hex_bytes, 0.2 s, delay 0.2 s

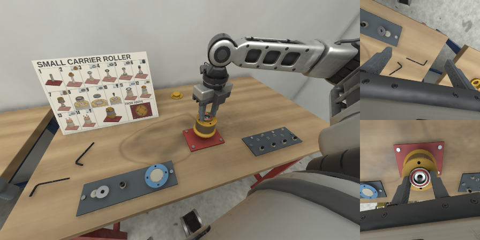R 99 290 322, 1 100 0, 90 -1 45, 41. L -355 237 36, 0 100 0, -89 0 -45, 110. Base. Camera 419, 0 70 72, 100 0 0

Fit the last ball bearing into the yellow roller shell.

8008008008008008007EB800800800800800800000800800800
